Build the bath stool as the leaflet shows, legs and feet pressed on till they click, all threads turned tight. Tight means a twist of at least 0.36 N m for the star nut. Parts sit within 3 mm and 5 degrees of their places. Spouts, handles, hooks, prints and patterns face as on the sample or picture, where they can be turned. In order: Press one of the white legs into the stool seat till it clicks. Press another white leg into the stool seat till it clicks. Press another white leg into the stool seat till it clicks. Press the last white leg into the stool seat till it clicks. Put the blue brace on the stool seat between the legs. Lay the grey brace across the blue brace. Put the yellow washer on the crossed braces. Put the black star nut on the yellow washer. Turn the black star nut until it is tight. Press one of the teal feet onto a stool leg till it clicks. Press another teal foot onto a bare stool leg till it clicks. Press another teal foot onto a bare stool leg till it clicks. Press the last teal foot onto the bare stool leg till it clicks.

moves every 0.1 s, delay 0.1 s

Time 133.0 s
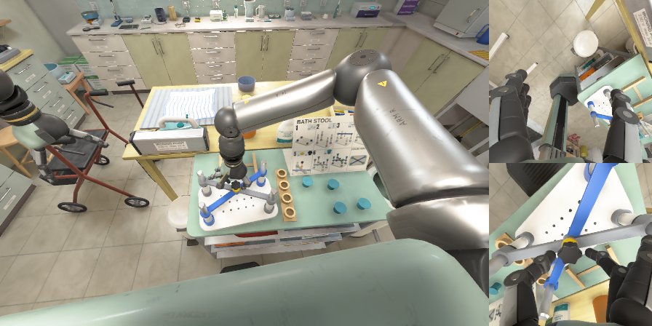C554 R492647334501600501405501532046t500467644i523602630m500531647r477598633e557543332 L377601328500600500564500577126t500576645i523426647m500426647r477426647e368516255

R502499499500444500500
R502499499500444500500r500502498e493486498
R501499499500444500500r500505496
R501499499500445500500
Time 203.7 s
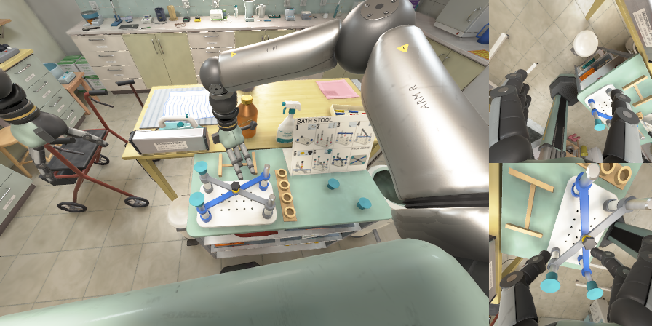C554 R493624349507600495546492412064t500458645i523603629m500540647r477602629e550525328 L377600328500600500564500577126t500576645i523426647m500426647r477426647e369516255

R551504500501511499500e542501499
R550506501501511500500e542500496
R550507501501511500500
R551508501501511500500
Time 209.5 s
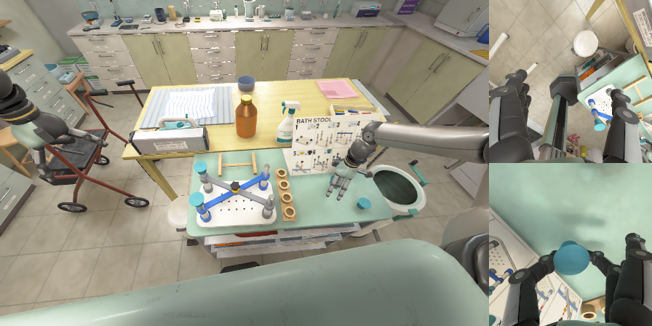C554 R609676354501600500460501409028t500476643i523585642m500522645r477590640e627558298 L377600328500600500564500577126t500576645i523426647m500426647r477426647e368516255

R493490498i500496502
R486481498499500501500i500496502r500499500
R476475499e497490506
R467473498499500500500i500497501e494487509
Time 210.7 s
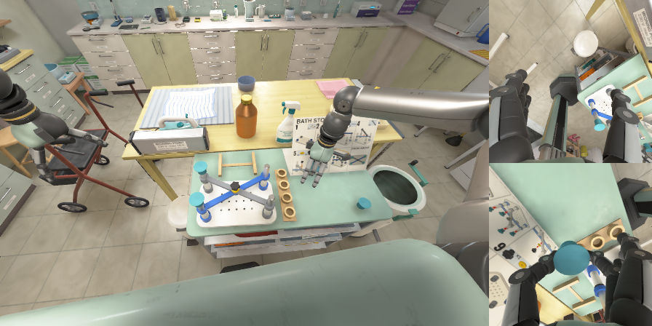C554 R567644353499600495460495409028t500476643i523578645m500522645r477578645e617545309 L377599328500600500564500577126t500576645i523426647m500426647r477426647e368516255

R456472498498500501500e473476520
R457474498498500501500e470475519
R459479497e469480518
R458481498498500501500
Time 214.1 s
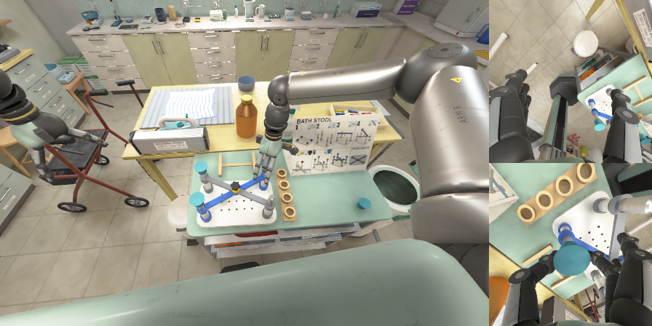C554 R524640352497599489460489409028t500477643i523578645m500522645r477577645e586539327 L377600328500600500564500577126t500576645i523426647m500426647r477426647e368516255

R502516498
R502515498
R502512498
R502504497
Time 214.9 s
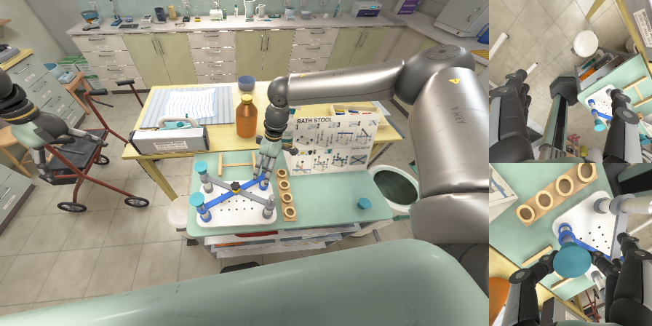C554 R524641351497599489460489409027t500477643i523578645m500522645r477577645e586540327 L377600328500600500564500577126t500576645i523426647m500426647r477426647e368516255

hold
Rt500527488
hold
Rt500521491m500467484
R500498499t500507498m500488496
R500499499t500499500m500500501
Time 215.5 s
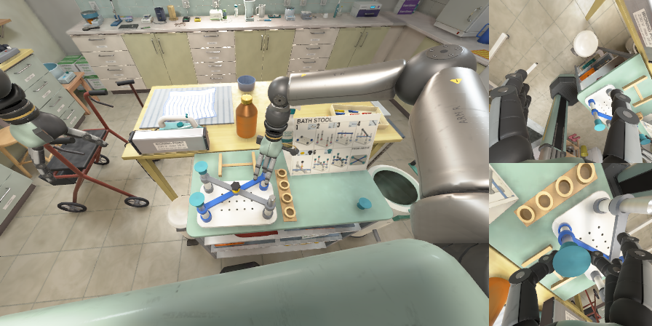C554 R524640351497599489460489409028t500476643i523578645m500522646r477577645e586540327 L377600328500600500564500577126t500576645i523426647m500426647r477426647e368516254

R501499499m500501500
R501500499t500499500
Rm500500499
Rt500498500m500502499
Rt500492500i500508496m500508499r500508496
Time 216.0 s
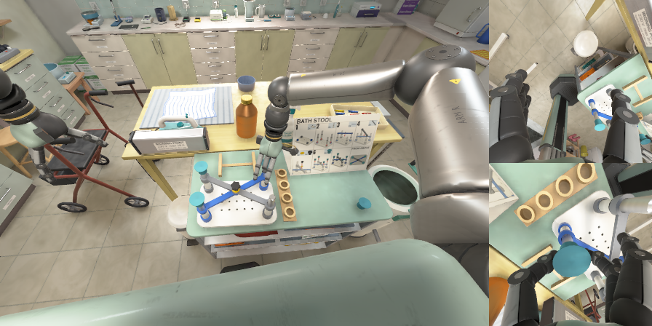C554 R524641351497599489460489409033t500474644i523578645m500525646r477577645e586540327 L377600328500600500564500577126t500576645i523426647m500426647r477426647e368516255

Rt500486501i500516491m500513500r500514493
Rt500485501i500517490m500513501r500514492
R501497499t500489501i500516490m500510501r500516490
R501486499t500495500i500510492m500505500r500512491
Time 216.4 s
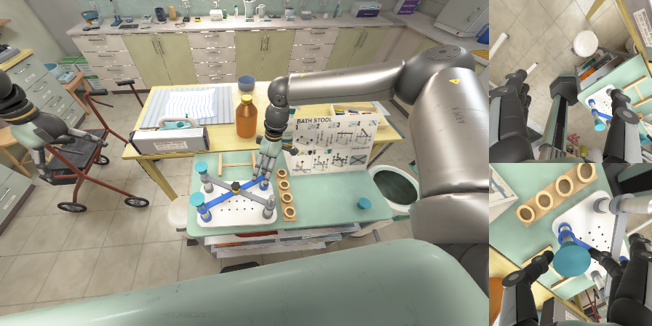C554 R524641351497599489460489409057t500462645i523593637m500537647r477590639e586540327 L377600328500600500564500577126t500576645i523426647m500426647r477426647e368516255

R502474499t500498500i500507494r500510493
R506469498r500504496e505481495
R513473496i500503498r500504496e508477492
R523482494501500500500r500502498e515479489
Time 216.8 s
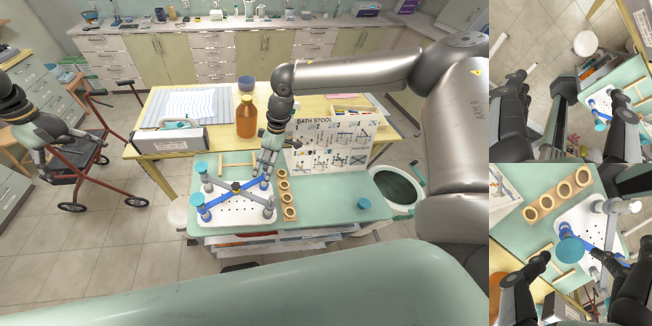C554 R526631351497599489459489409063t500459645i523601630m500540646r477601631e588535325 L377600328500600500564500577126t500576645i523426647m500426647r477426647e368516255

R532492492e523489487
R541500491501500500500
R547508490501500499500
R549514490501500499500
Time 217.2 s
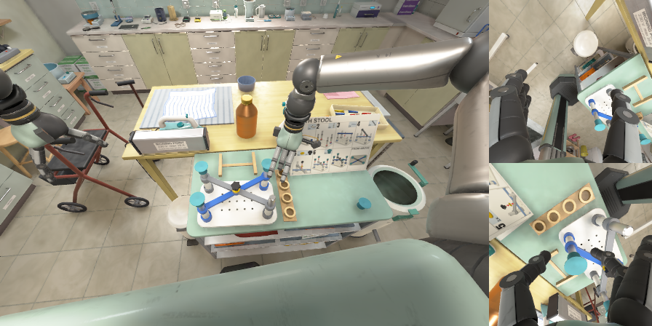C554 R542629348498600491459491409063t500459645i523603629m500540646r477602629e602530317 L377600328500600500564500577126t500576645i523426647m500426647r477426647e368516255

R549519489501500500500
R548522489502500500500
R548524489502500499500
R547525489
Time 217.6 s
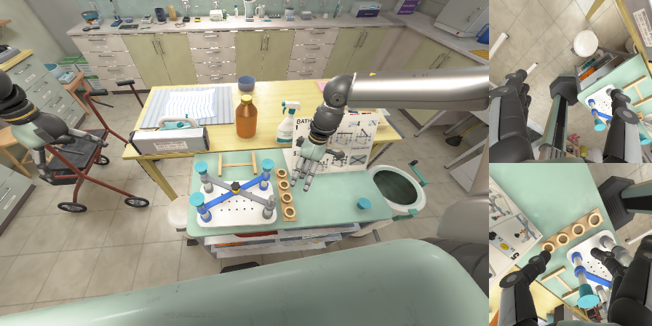C554 R563638344498600493460493409063t500459645i523603629m500540646r477602629e618537307 L377600328500600500564500577126t500576645i523426647m500426647r477426647e368516255

R547527490501500499500
R548527490502500499500
R547525490
R547524489502500500500e523521470
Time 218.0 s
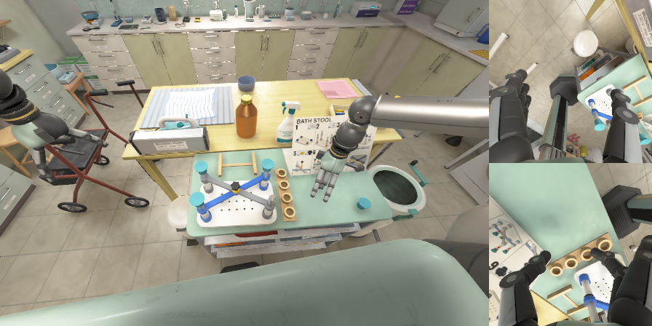C554 R583650340499600495460495409063t500459645i523603629m500540646r477602629e629544296 L377600328500600500564500577126t500576645i523426647m500426647r477426647e368516255

R548523489502500499500e521524469
R548519489e517518471 Le501502503
R548517490502500499500
R547514490
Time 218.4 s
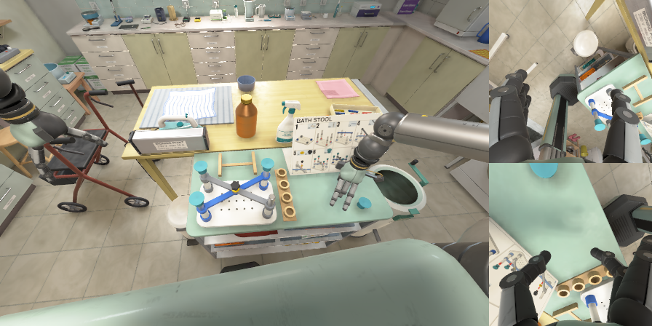C554 R602658336499600496460496409063t500459645i523603629m500540646r477602629e635551285 L377599328500600500564500577126t500576645i523426647m500426647r477426647e368517255

R546513489
R547511490502500499500
R546510490
R541509491502500499500
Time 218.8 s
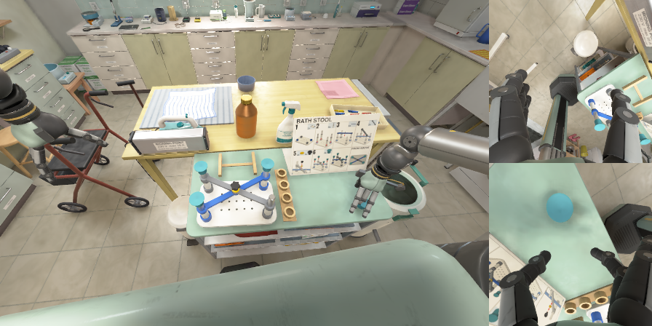C554 R622664332500600499460499408063t500459645i523603629m500540646r477602629e640554274 L377600328500600500564500577126t500576645i523426647m500426647r477426647e368517256

R536508491
R524506494
R515505496501500500500
R507503498
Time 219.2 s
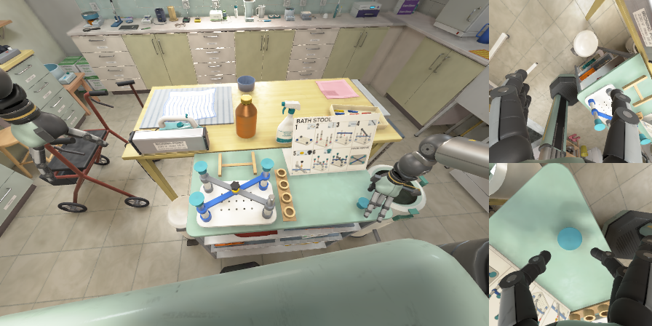C554 R636668330500600500460500408063t500459645i523603629m500540646r477602629e642555268 L376599328500600500564500577126t500576645i523426647m500426647r477426647e368517256

R502500498
hold
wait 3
R498499499
R497499499
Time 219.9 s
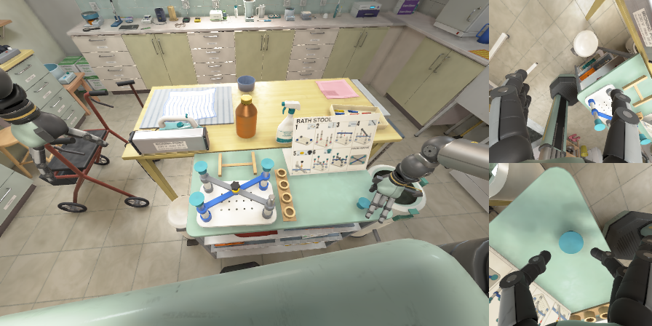C554 R637668330500600500460500408063t500459645i523603629m500540646r477602629e642555267 L377600328500600500564500577126t500576645i523426647m500426647r477426647e368517256

hold
hold
hold
R499505499
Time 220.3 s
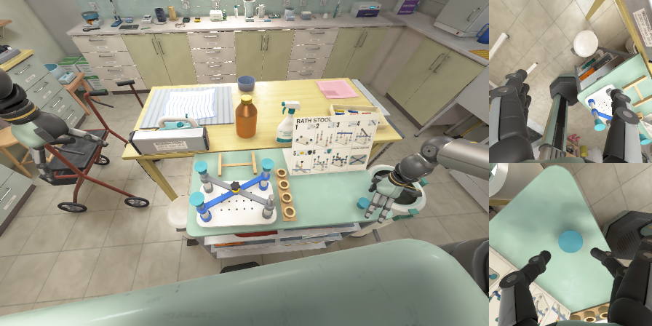C554 R636668330500600500460500408063t500459645i523603629m500540646r477602629e642555267 L377600328500600500564500577126t500576645i523426647m500426647r477426647e368517256

R499512499
R499518498
R500521498t500502500m500498500
R500520499t500505500m500495500
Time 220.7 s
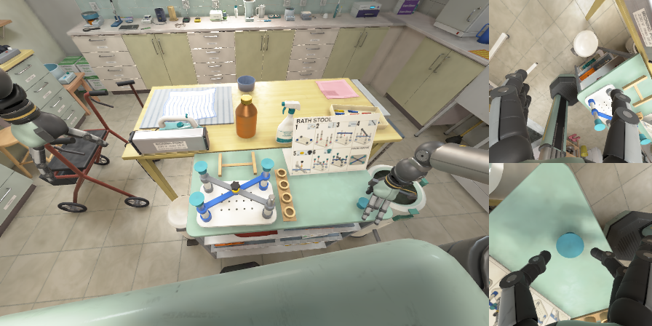C554 R636676329500600500460500408063t500459645i523603629m500540646r477602629e641556271 L377600328500600500564500577126t500576645i523426647m500426647r477426647e368517256

R499518499
R499513499t500505500m500495500
R500508499t500505500m500495500
R500503499t500505500m500495500
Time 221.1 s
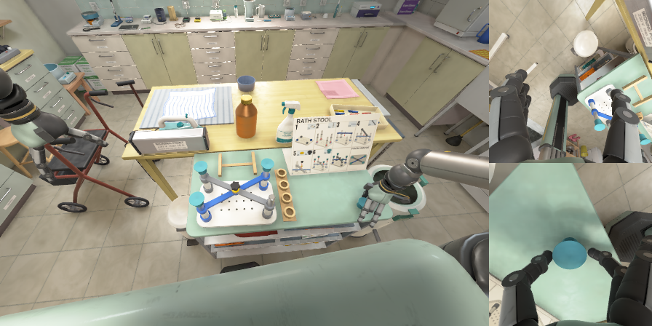C554 R636682329500600500460500408054t500463645i523603629m500535646r477602629e640557275 L377600328500600500564500577126t500576645i523426647m500426647r477426647e368517256

Rt500505500m500495500
Rt500505500m500495500
Rt500505500m500495500
Rt500505500m500495500
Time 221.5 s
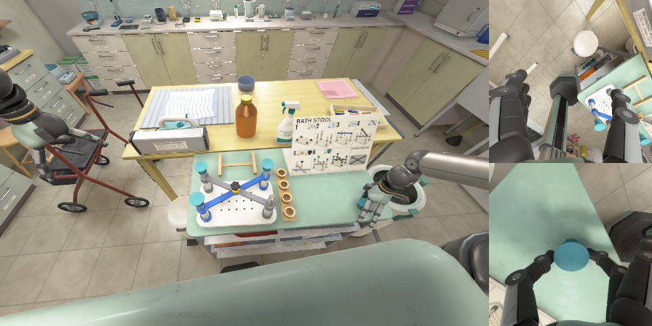C554 R636682329500600500460501408043t500468645i523603629m500529646r477602629e639558275 L377600328500600500564500577126t500576645i523426647m500426647r477426647e368517256

Rt500501500m500499500
Rt500511497i500498502m500482495r500497502
R500498499t500522492i500495504m500466485r500494505
R500494499t500530487i500492506m500456477r500494505
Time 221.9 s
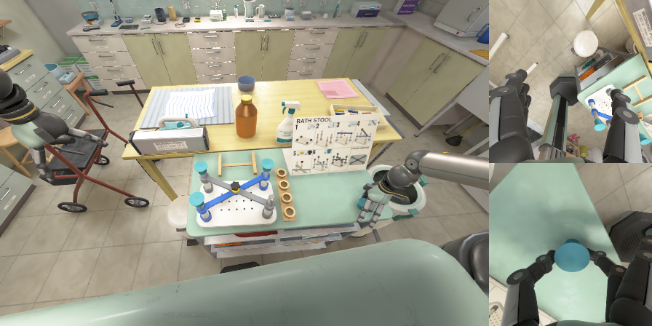C554 R636682329500600500460500408036t500472644i523602630m500526646r477601631e639558275 L377600328500600500564500577126t500576645i523426647m500426647r477426647e368517256

R499489499i500493505m500461479r500494505
R500485499t500528488i500494505m500460479r500494505
R500484499t500527489i500493504r500493505
R499489499i500493504r500493504
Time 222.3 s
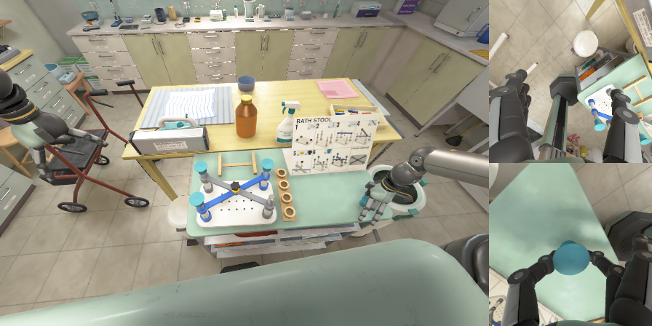C554 R636677329500600501460501408028t500476643i523593637m500522645r477593637e641557272 L377600328500600500564500577126t500576645i523426647m500426647r477426647e368517256

Ri500493504r500493504
Ri500493504r500493504
Ri500493504m500459478r500493504
R499498499i500493504r500493504
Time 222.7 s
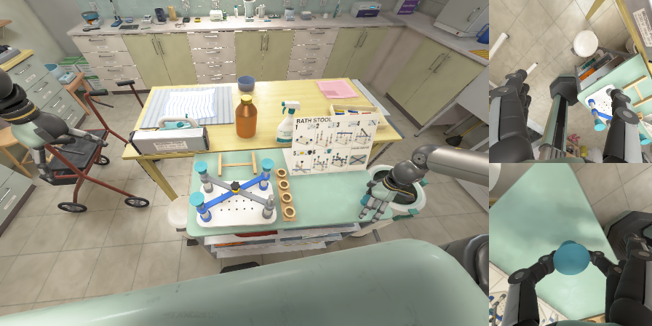C554 R636676329500600501460501408028t500476643i523585642m500522645r477585641e641556271 L377600328500600500564500577126t500576645i523426647m500426647r477426647e368517256

R493494498i500494503r500494503
R484489498
R473485497499501500500
R465483495
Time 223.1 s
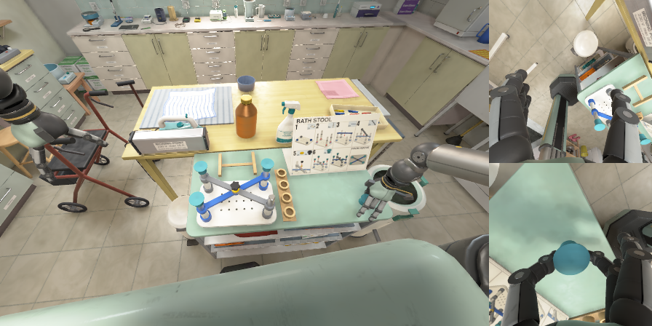C554 R631673329500600500460500408028t500476643i523578645m500522645r477579645e641556270 L376599328500600500564500577126t500576645i523426647m500426647r477426647e368517256

R459483495498500500500
R455482495
R454480495498500500500
R454479494
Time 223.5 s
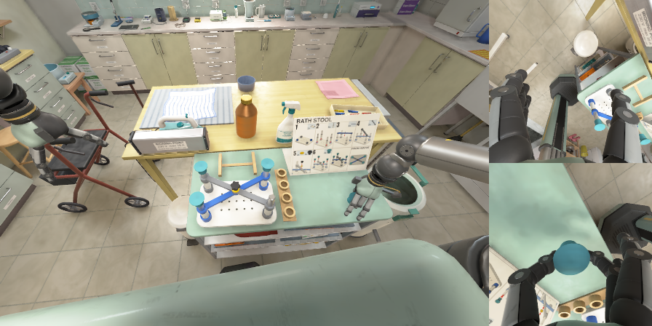C554 R611665327501600498459498409028t500476643i523578645m500522645r477578645e641555272 L377600328500600500564500577126t500576645i523426647m500426647r477426647e368517256

R455478495498500501500
R454476495
R455475495498500501500
R454474495
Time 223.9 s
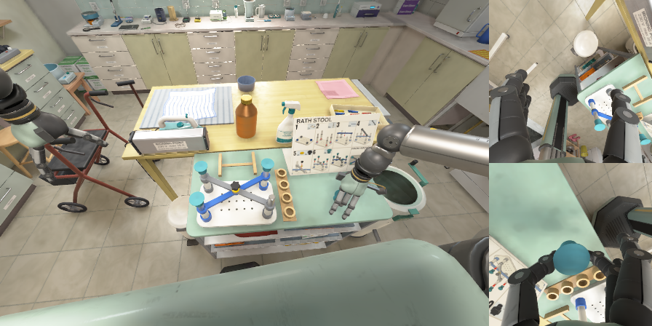C554 R594656325500600496459496409028t500476643i523578645m500522645r477578645e639554277 L377600328500600500564500577126t500576645i523426647m500426647r477426647e368517256

R455474495498500500500
R454473494e483489533 Le501500503
R454473494498500500500e480481535
R455473494498500501500e475474535
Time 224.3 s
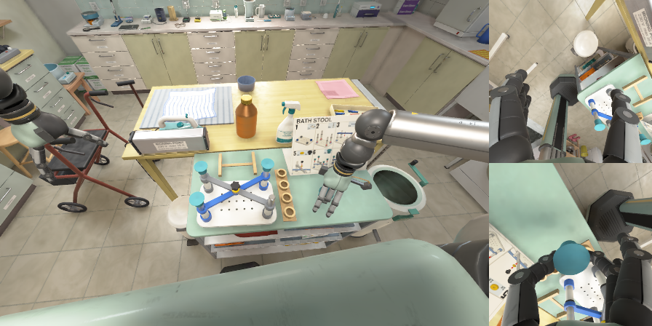C554 R574645323500600494459494409028t500476643i523578645m500522645r477578645e633551289 L377600328500600500564500577126t500576645i523426647m500426647r477426647e368517256

R456475495498500501500e470469535
R455476495498500500500e466471536
R455479494498500500500e465478533
R454482494498500501500e462478530
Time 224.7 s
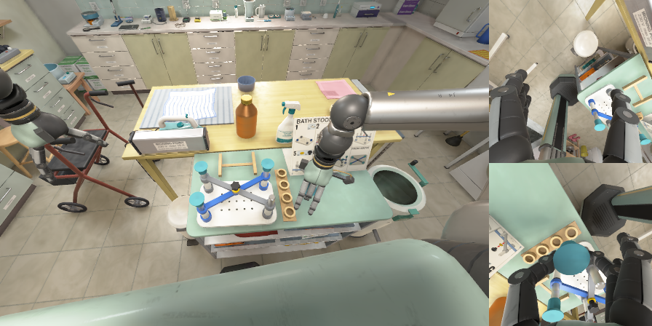C554 R554634321500600491459492409028t500476643i523578645m500522645r477578645e621539304 L377600328500600500564500577126t500576645i523426647m500426647r477426647e368517256

R455487495498500501500e462478527
R457492494
R461496495498500501500
R466500495
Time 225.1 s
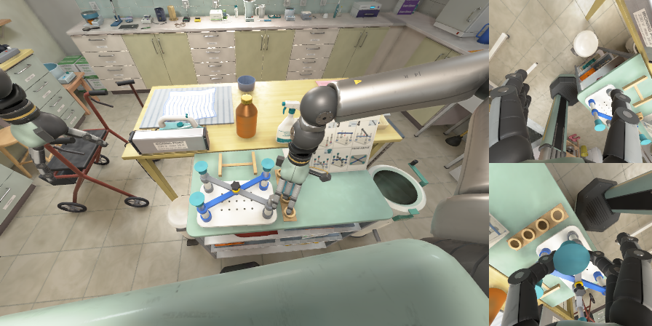C554 R533629318500599489459489409028t500476643i523578645m500522645r477578645e601531318 L377600328500600500564500577126t500576645i523426647m500426647r477426647e368517255

R477503497
R485504497
R494502498
hold
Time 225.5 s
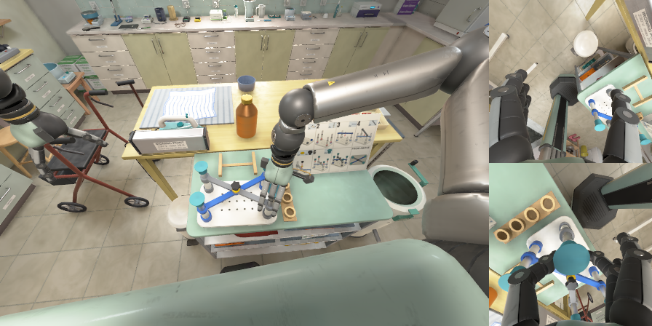C554 R525631317500599488459489409028t500476643i523578645m500522645r477578645e594531322 L377600328500600500564500577126t500576645i523426647m500426647r477426647e368517255

hold
hold
hold
R502500499
R503500499
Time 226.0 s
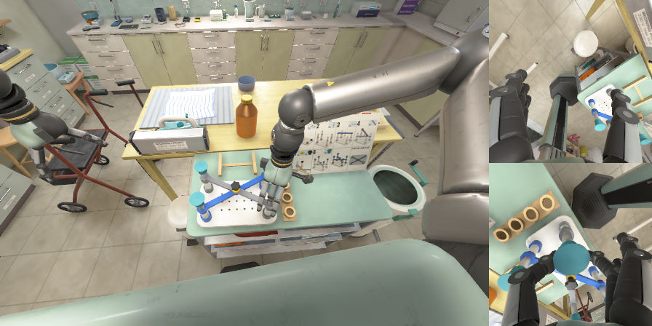C554 R525631317499599488459489409028t500476643i523578645m500522645r477578645e594532322 L377600328500600500564500577126t500576645i523426647m500426647r477426647e368517255

hold
hold
hold
R500502499
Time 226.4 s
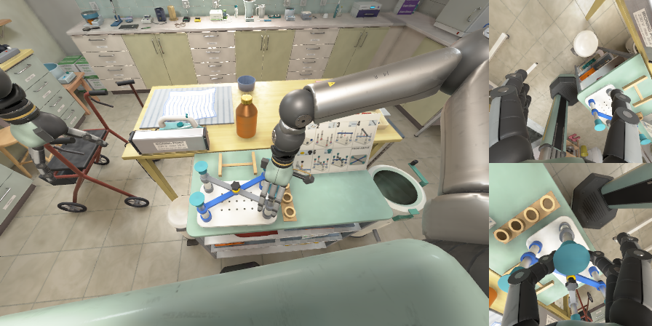C554 R526631317499599488459489409028t500476643i523578645m500522645r477578645e595532322 L377600328500600500564500577126t500576645i523426647m500426647r477426647e368517255

R500506499499499499500
R501507499
R501507499500500500500
R501508499
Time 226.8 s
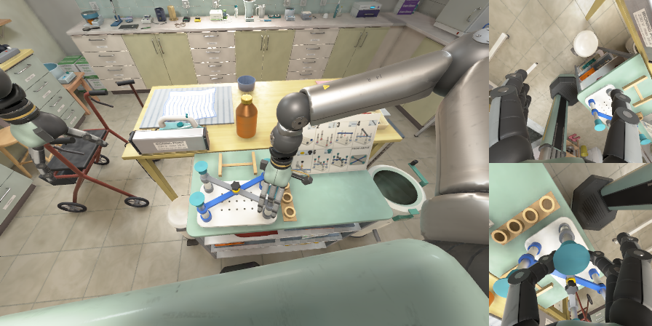C554 R526634317500599487460488409028t500476643i523578645m500522645r477578645e593533323 L377600328500600500564500577126t500576645i523426647m500426647r477426647e368517255

R501509499
R501509498e496503503
R501509499
R501509500
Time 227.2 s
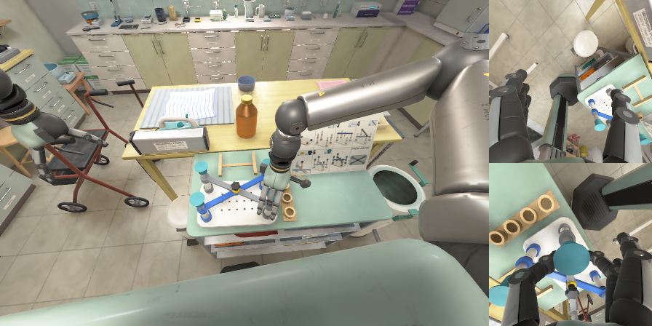C554 R526638317500599487460488409028t500477643i523578645m500522645r477578645e593536324 L377600328500600500564500577126t500576645i523426647m500426647r477426647e368517255

R501509499
R501510499
R502512499
R502514499
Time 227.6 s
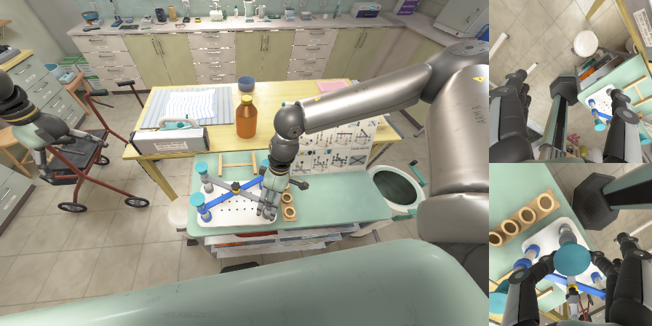C554 R526641318500599488460489409027t500478642i523578645m500523645r477578645e592538325 L377600328500600500564500577126t500576645i523426647m500426647r477426647e368517256

R501515498
R501515498
R502510499
R502502498
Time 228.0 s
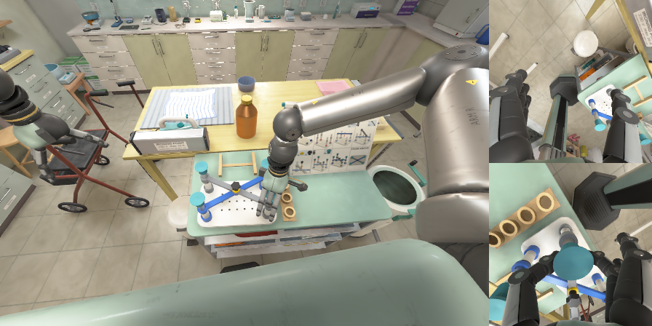C554 R526643318500599488460489409027t500478641i523578645m500523645r477578645e592539325 L377601329500600500564500577126t500576645i523426647m500426647r477426647e368517256

R502496498
R502494498
R501492499
hold
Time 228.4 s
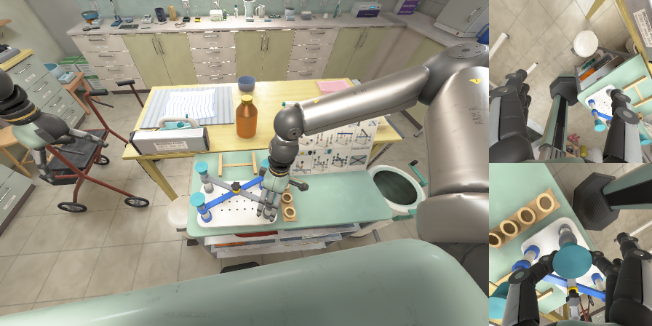C554 R526642317500599487460489409027t500477643i523578645m500522645r477578645e592539324 L377600328500600500564500577126t500576645i523426647m500426647r477426647e368517255

R501494498
Rt500528488r500499500
hold
hold
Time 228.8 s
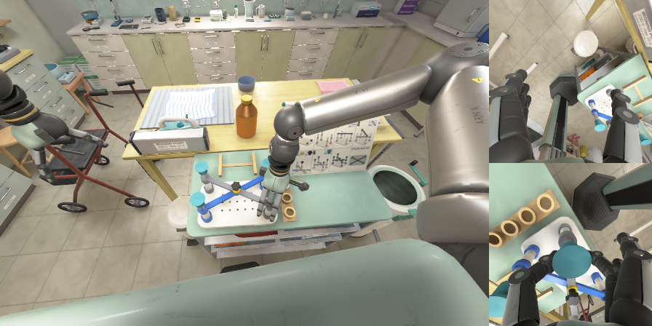C554 R526641317500599488460489409027t500477643i523578645m500522646r477577645e592538324 L377600328500600500564500577126t500576645i523426647m500426647r477426647e368517255

R501500499t500521492m500468485
R501502499t500507498m500488496
R500501499t500499500m500499500
Rm500500499
Rt500499500m500500499
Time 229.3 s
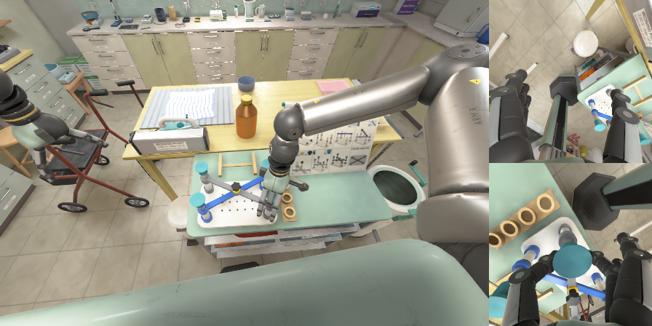C554 R526642317500599488460489409031t500475643i523578645m500524646r477577645e592539325 L377600328500600500564500577126t500576645i523426647m500426647r477426647e368517255

hold
Rt500498500m500502500
Rt500492500i500508496m500508500r500509496
Rt500485501i500515491m500514501r500514493
R501498499t500495501i500519488m500503501r500514492
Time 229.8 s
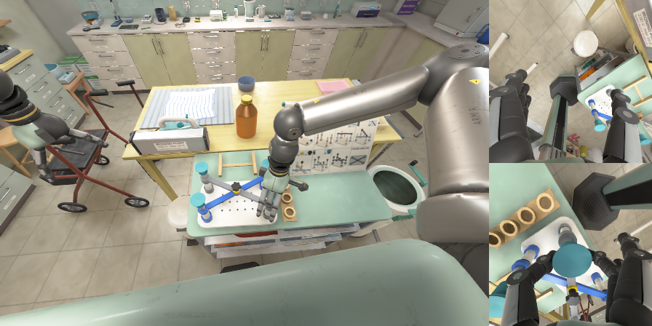C554 R526642317500599487460488409044t500469644i523584642m500531646r477584642e592539325 L377600328500600500564500577126t500576645i523426647m500426647r477426647e368517255

R501492499t500496501i500515490m500502500r500513491
R501484499t500496501i500511492m500502500r500512491
R501476499t500492501i500507495m500507500r500510493e503483495
R501469499t500489500m500510500
